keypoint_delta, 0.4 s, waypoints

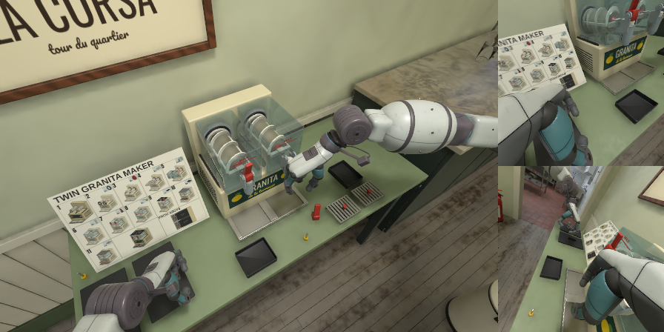R 149 649 466, 0 100 -3, -99 -1 -16, 23, tips 21 28 153, 23 89 154, 9 54 93. L -197 751 218, 38 92 -4, 28 -16 -95, 28, tips 24 -24 133, 25 -92 135, 8 -54 92. Base. Camera 869, -2 75 66, 100 2 0

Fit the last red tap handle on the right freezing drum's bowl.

R587609539504497467503499481t500500500i500500500m500500500 L500500500500500495498502504t500500500i500500500m500500500
